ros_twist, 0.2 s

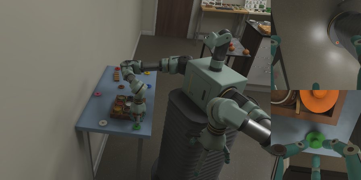R 396 -124 55, 0 0 -100, -64 77 0, 31, tips 0 -24 146, 20 11 146, -20 12 147. L 329 354 264, 0 0 -100, 0 -100 0, 142, tips 0 82 147, 71 -41 147, -71 -41 147. Base. Camera 791 695 908, -34 -75 -57, -92 39 4

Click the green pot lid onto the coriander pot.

right_twist: {linear: {x: 0.001, y: 0.002, z: -0.060}, angular: {x: 0.02, y: 0.02, z: 0.00}}
right_gripper: {position: 0.031}
right_thumb: {thumb_x: 0.000, thumb_y: 0.000, thumb_z: 0.000}
right_index: {index_x: 0.000, index_y: 0.000, index_z: 0.000}
right_middle: {middle_x: 0.000, middle_y: 0.000, middle_z: 0.000}
left_twist: {linear: {x: 0.000, y: 0.000, z: 0.000}, angular: {x: 0.00, y: 0.00, z: 0.00}}
left_gripper: {position: 0.142}
left_thumb: {thumb_x: 0.000, thumb_y: 0.000, thumb_z: 0.000}
left_index: {index_x: 0.000, index_y: 0.000, index_z: 0.000}
left_middle: {middle_x: 0.000, middle_y: 0.000, middle_z: 0.000}
cmd_vel: {linear: {x: 0.000, y: 0.000}, angular: {z: 0.00}}
